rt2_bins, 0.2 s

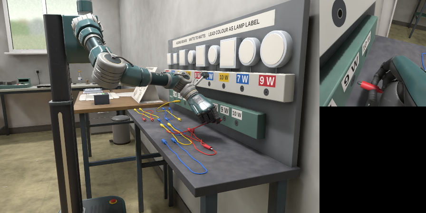R 544 -439 849, 49 1 -87, 1 -100 0, 0, tips 16 36 106, 18 57 108, 6 45 63, -10 43 55, -22 42 51. Base. Camera 124 -1269 1085, 22 96 -18, 97 -23 -3

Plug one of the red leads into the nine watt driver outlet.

0 133 128 128 128 128 127 255 128 128 128 128 128 128 128 128 128 128 128 128 128 128 128 128 128 128
